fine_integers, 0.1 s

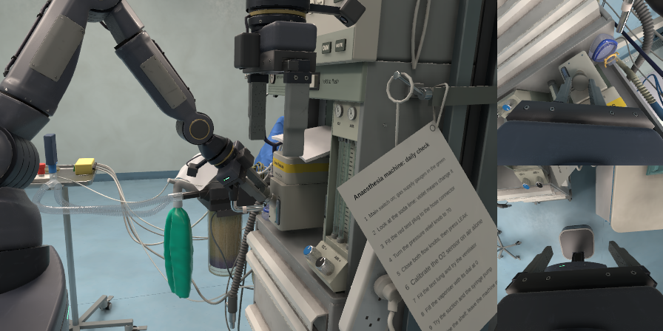R 438 -77 300, 0 0 -100, 0 -100 0, 110. L 564 328 114, 71 9 -70, 36 80 47, 32. Camera 283 -490 360, 29 93 -21, 96 -29 2
43833,-7716,30037,-31411,3,30,11000,56415,32768,11389,6943,22740,4131,3170

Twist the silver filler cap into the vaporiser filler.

43912,-7591,30022,-31417,6,18,11000,56370,32859,11262,11719,19667,6028,0
